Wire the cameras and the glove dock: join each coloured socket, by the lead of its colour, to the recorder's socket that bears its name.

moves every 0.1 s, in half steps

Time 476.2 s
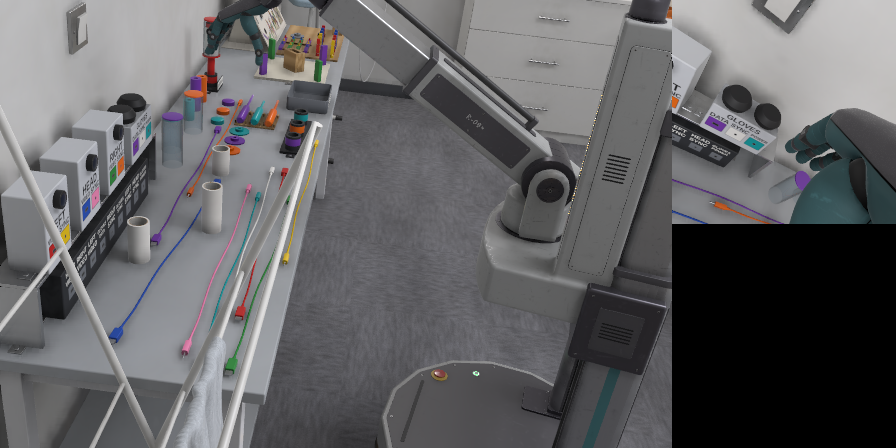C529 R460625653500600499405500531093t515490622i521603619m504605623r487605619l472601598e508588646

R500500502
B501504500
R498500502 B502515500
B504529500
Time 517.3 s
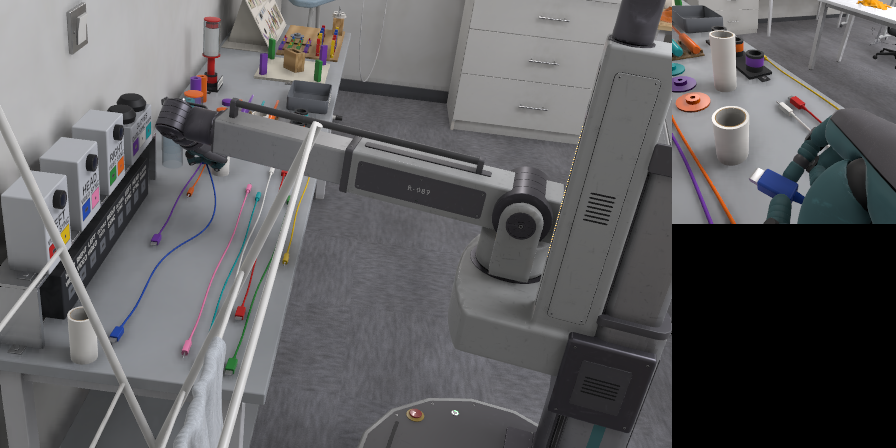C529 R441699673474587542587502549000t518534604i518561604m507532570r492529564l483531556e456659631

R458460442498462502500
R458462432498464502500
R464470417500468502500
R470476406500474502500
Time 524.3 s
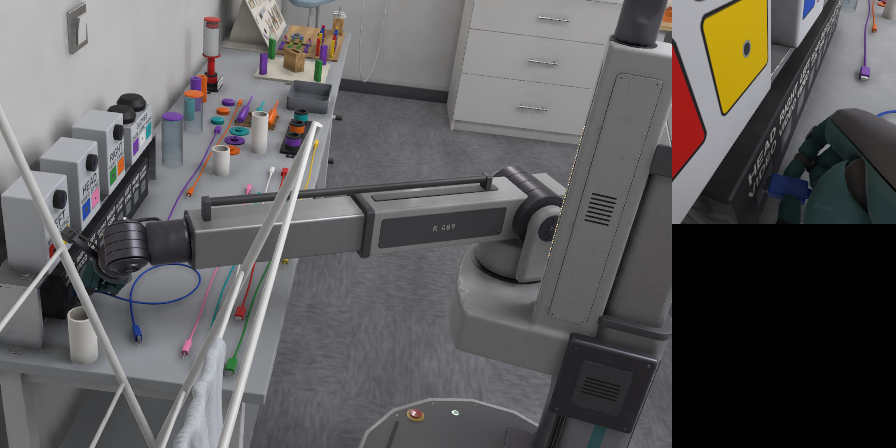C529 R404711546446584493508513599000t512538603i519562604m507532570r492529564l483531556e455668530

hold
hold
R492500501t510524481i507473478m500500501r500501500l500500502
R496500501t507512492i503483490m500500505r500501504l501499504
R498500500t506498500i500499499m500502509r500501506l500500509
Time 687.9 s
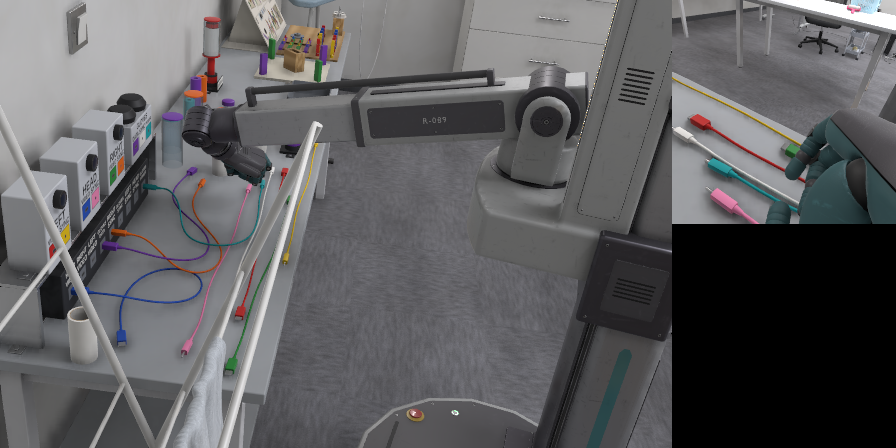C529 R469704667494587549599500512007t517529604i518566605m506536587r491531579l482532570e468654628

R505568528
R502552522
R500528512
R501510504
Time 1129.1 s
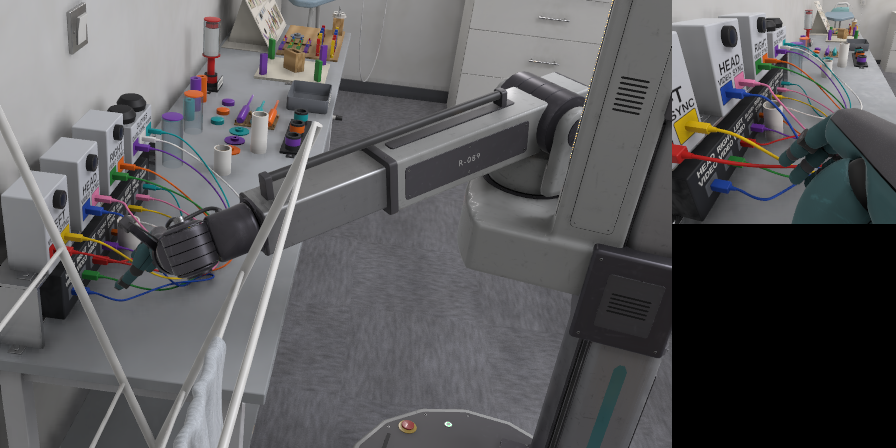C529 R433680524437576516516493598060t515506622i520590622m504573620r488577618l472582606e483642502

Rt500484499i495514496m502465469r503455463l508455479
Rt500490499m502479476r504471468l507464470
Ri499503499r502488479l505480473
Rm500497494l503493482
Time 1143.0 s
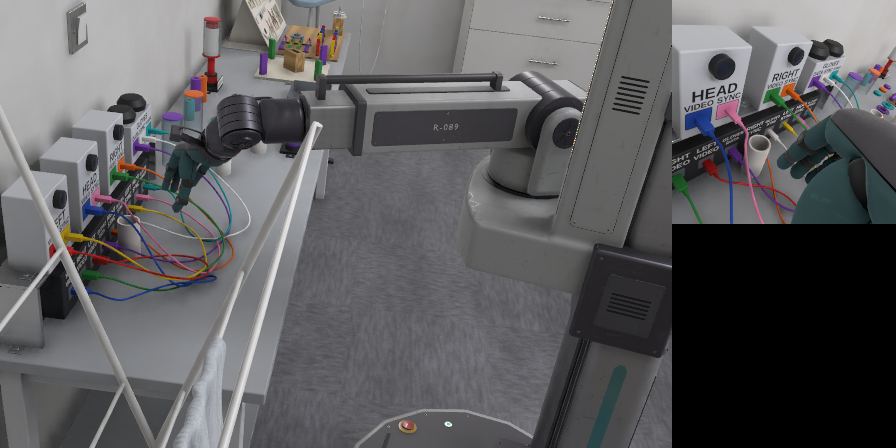C529 R444662562468594490463497593057t515511622i521582623m504584623r488586620l472587605e498617549

R506496560505484493500t500499500i500503500m500501500l500498501
R506498562505484495500i500504500
R506498562505484495500t500498500l500498501
R506500562505486495500l500501500
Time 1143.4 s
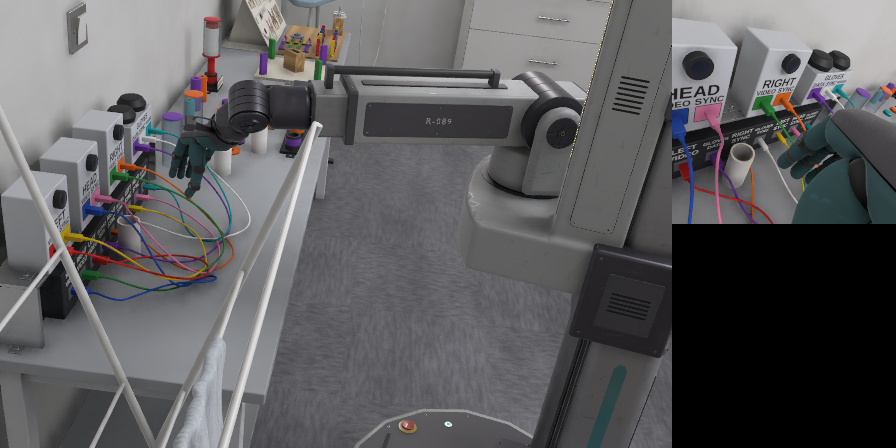C529 R446662574474596490451496587059t515511622i521585623m504585623r488586620l472585605e501616561

R504500562505486495500
R506500562505484495500
R506500562505484495500
R506500562505484495500
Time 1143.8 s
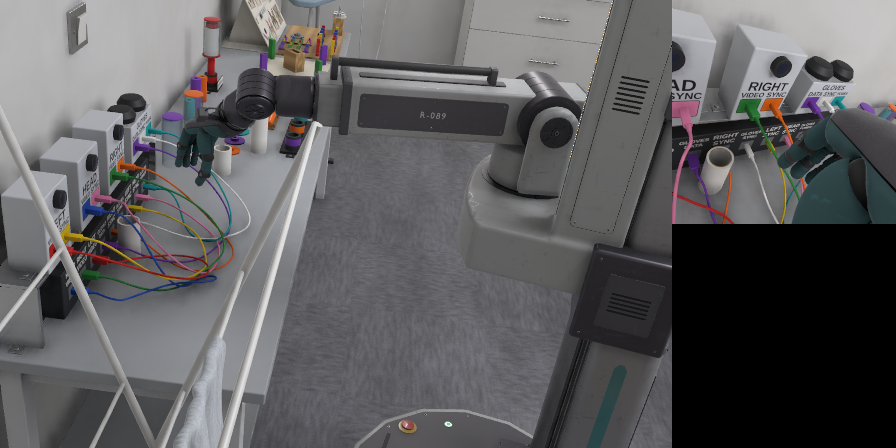C529 R448662587478597491441495581060t515510622i521585623m504585623r488586620l472587605e503615573

R506500562505486495500
R506500562505486495500
R506500562505484495500
R506500562505484495500
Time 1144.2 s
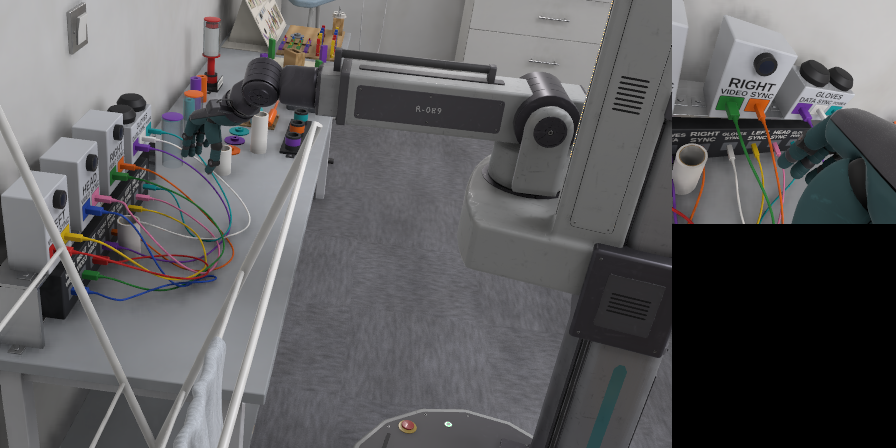C529 R449662598482598492433494574060t515510622i521585623m504585623r488586620l472587605e505615584

R506500562505484495500
R506500562505486495500
R506500562505486495500
R506500562505484495500
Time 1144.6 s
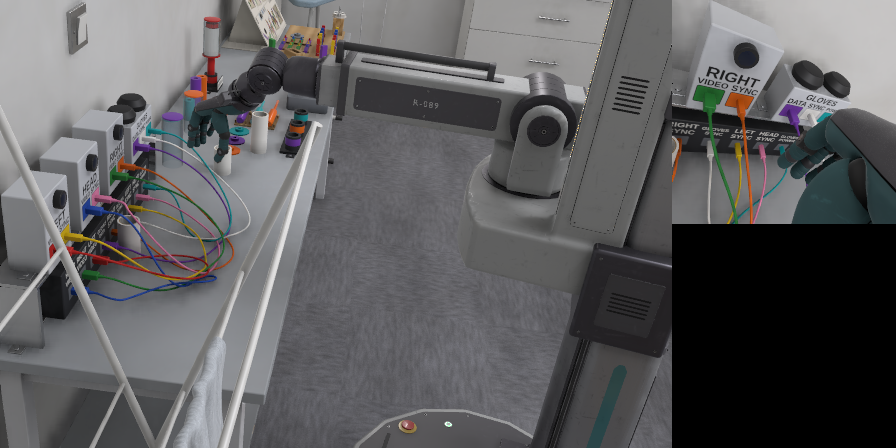C529 R451662613487599494424494565060t515510622i521585623m504585623r488586620l472587605e506614596

R506500560505484495500
R506500560505484495500
R506500560505484495500
R504500562505486495500
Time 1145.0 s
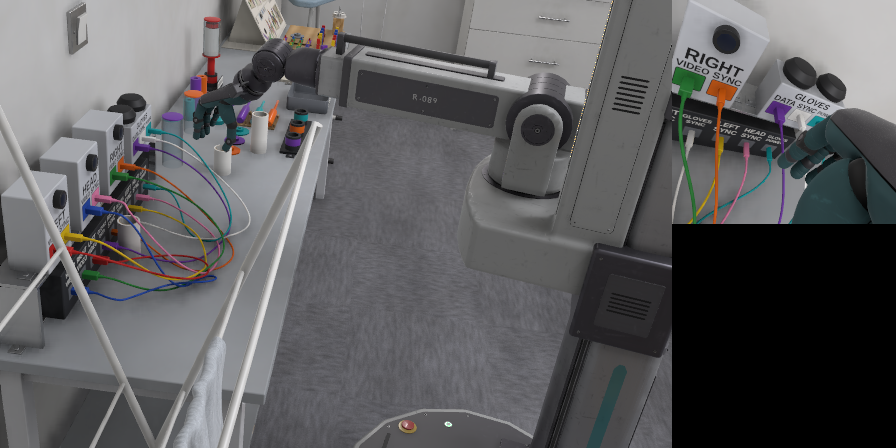C529 R453662626492600496416495554060t515510622i521585623m504585623r488586620l472587605e506614608

R504500562505486495500
R506500562505484495500
R508502560505486495500
R506502560505486495500
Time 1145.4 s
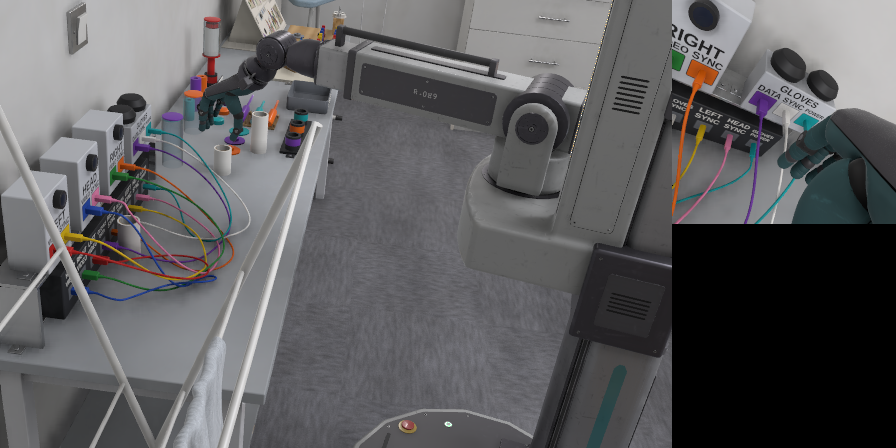C529 R455662638495600499411496545060t515510622i521585623m504585623r488586620l472587605e506613620

R506500560505486495500
R506500560504486497500
R506502560504488497500
R506502562506490497500
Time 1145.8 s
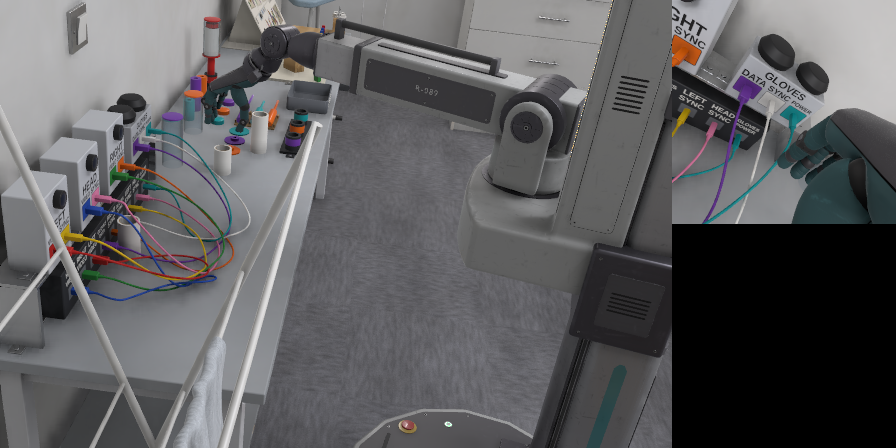C529 R456662651498600502406497535060t515510622i521585623m504585623r488586620l472587605e506613632

R508502561505490495500
R508502560503490495500
R506502560504492497500
R506502560506492499500
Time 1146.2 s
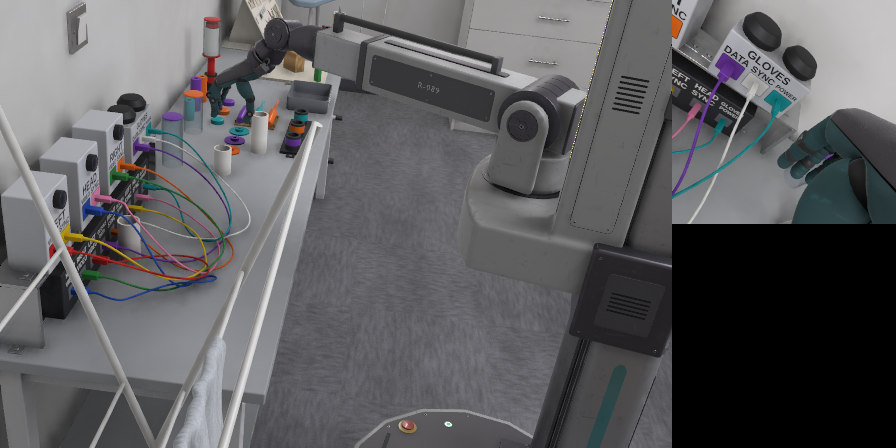C529 R458662664500600505404499528060t515510622i521585623m504585623r488586620l472587605e506613643

R508504560506492497500
R508504560504492497500
R506504560504494499500
R508504560504496499500
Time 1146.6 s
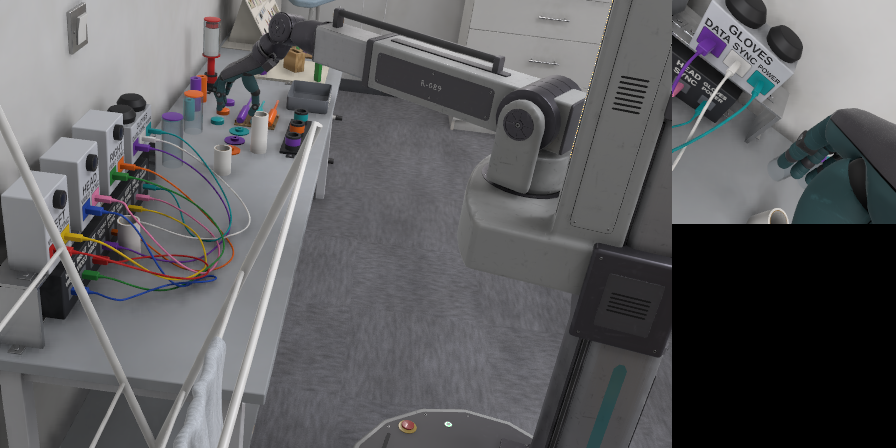C529 R460663677501600508403499523060t515510622i521585623m504585623r488586620l472587605e507613654

R508504560504496499500
R508504558504496497500
R508504560504496497500
R508504560504496499500
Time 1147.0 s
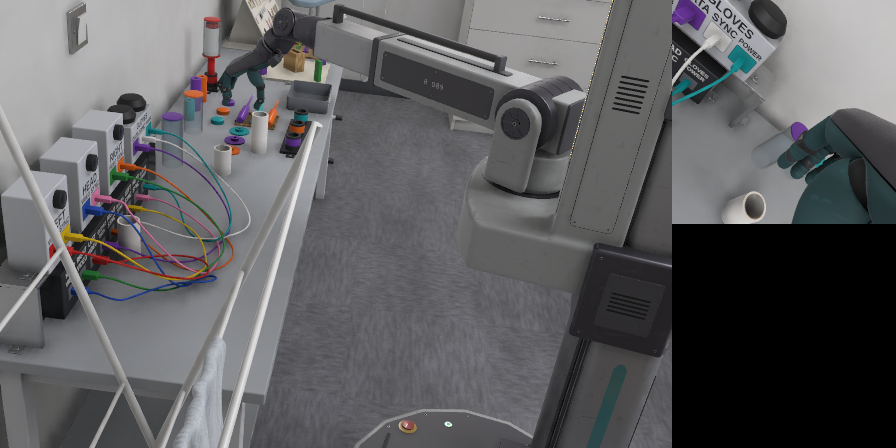C529 R462664690502599511402500520060t515510622i521585623m504585623r488586620l472587605e507614665

R508504560504496499500
R508504560504496499500
R506504560504496499500
R506506558504496499500
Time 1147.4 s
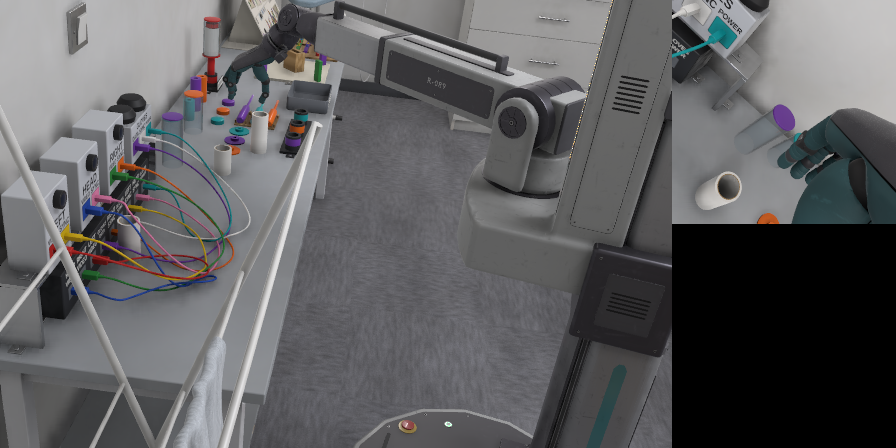C529 R463664701502599513401499517060t515510622i521585623m504585623r488586620l472587605e508615677

R508504558504496499500
R508504560504496499500
R508504560504496499500
R508504560504496499500
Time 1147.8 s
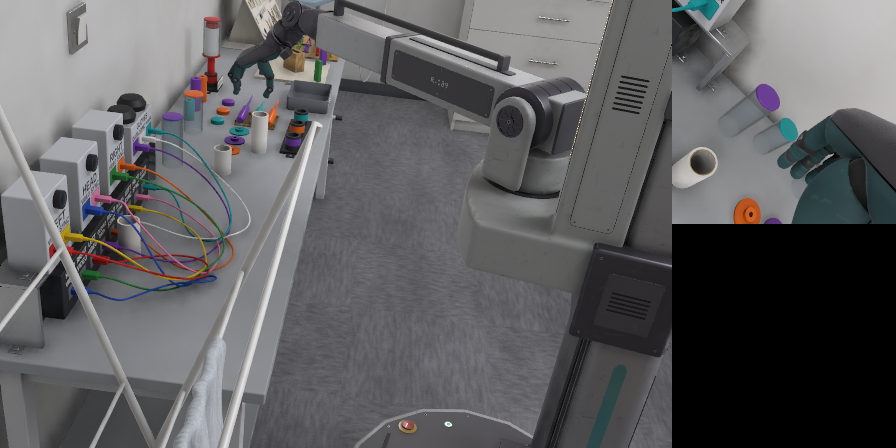C529 R465665715502599516401500513060t515510622i521585623m504585623r488586620l472587605e509616688

R508504560504498499500
R509510567504496499500
R510518585506494499500
R511534587506496499500
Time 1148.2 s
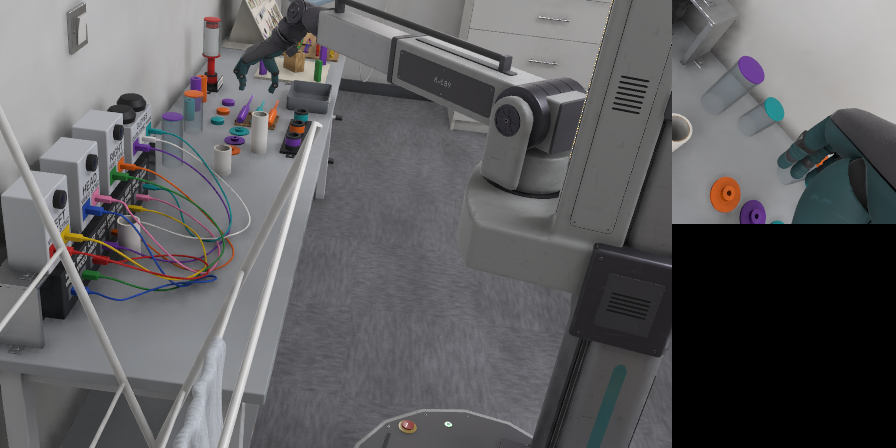C529 R468668730502598519400500510060t515510622i521585623m504585623r488586620l472587605e510618702

R508556572504498499500
R504564548
R503556532
R501538518
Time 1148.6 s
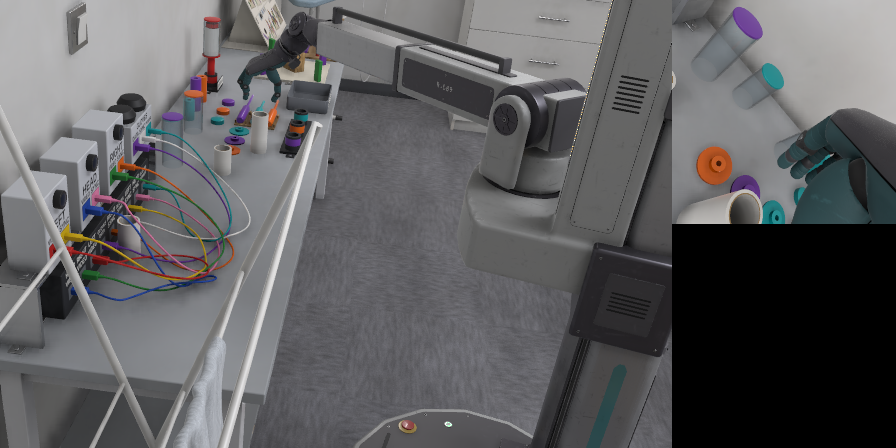C529 R469680742502598520400500509060t515510622i521585623m504585623r488586620l472587605e510628713

R499516506
hold
hold
hold
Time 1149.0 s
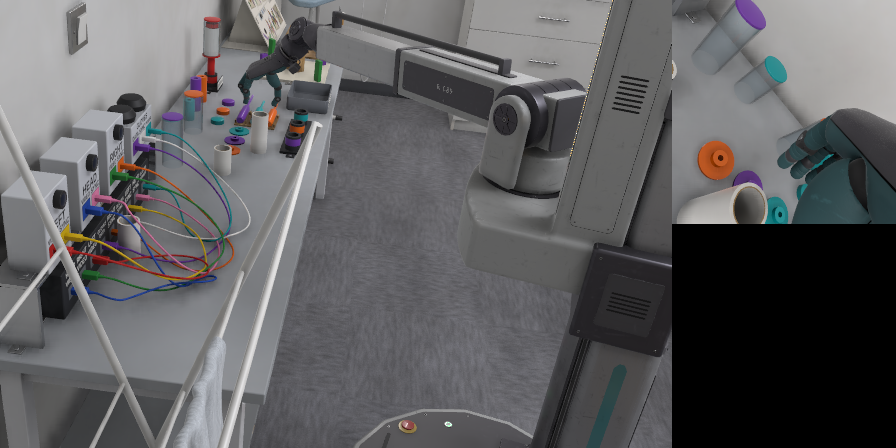C529 R469682743502598521400500509060t515510622i521585623m504585623r488586620l472587605e510630713

hold
R499500496
hold
hold
hold
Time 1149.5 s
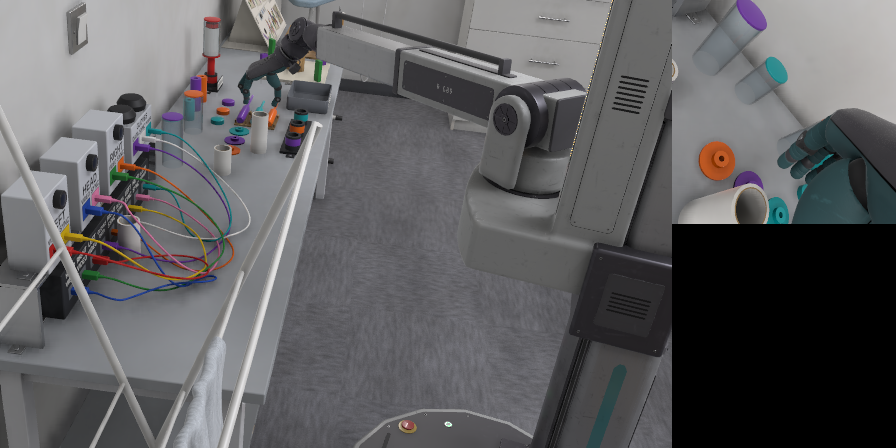C529 R469682743502598521400500509060t515510622i521585623m504585623r488586620l472587605e510630713

R500514500
R502528500
R504536499
R504534499500498500500
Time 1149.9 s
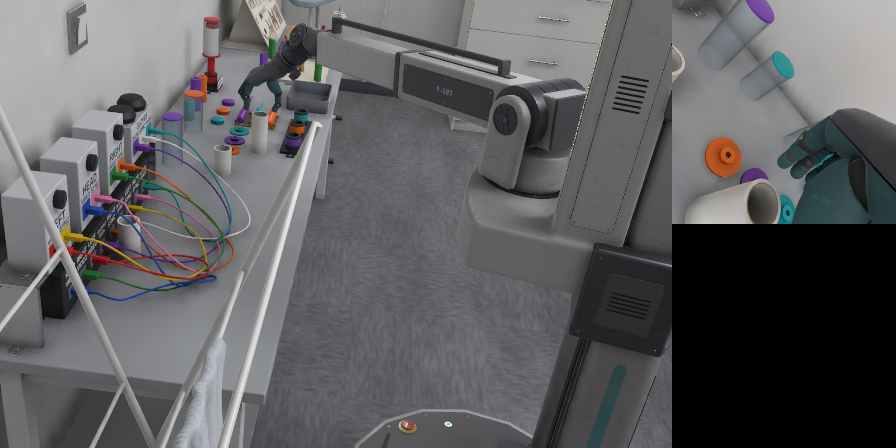C529 R470687743502598521400500509060t515510622i521585623m504585623r488586620l472587605e511634713

R502532500
R500530500
R498528500
R498524500
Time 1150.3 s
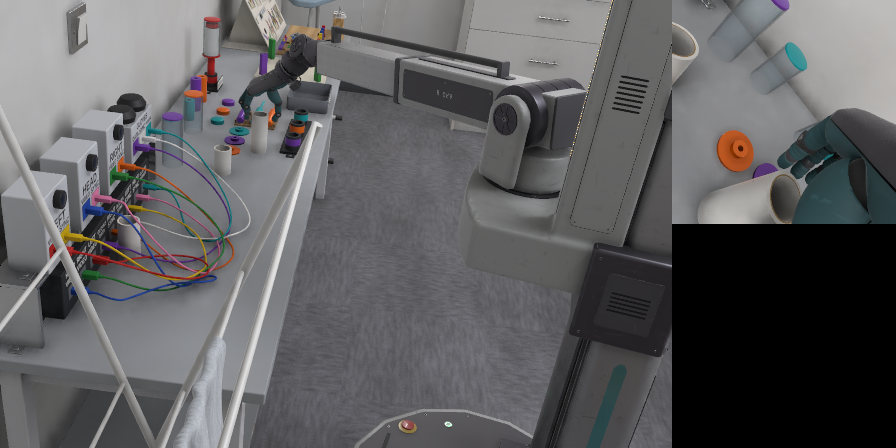C529 R470693743501598521400500508060t515510622i521585623m504585623r488586620l472587605e511640713

R500516498
hold
hold
hold
Rt500504500i500497500m500497500r500497500l500497501
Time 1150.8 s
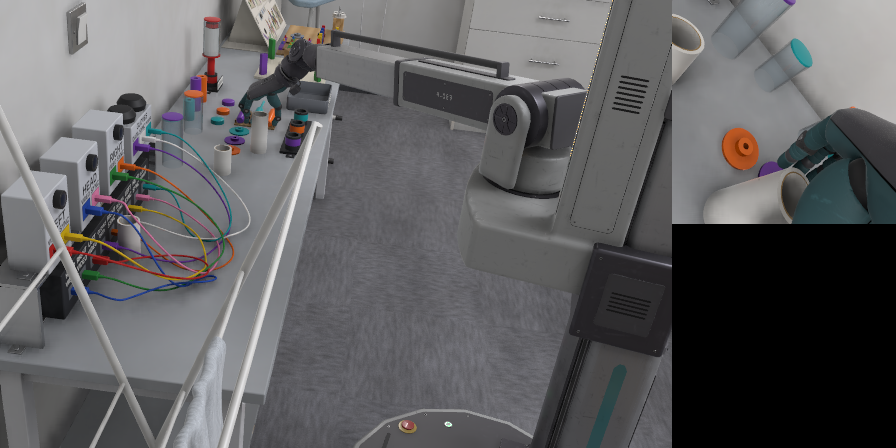C529 R470695743502598521400500508060t515510622i521585623m504585623r488586620l472587605e511642713

Rt500505500i500496500m500495500r500495500l500496501
R498500500t500505500i500496500m500495500l500496501
Ri500496500m500495500r500495500l500496501
Ri500496500m500495500r500495500
